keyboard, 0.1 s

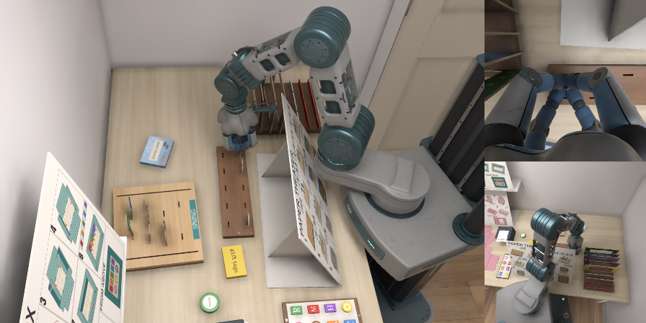R 74 1150 909, 14 99 2, -63 10 -77, 5, tips 0 -12 157, 12 0 157, 0 12 156, -12 0 157. Base. Camera 2017, 6 80 59, 100 -7 0

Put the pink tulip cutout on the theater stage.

> r6 x5
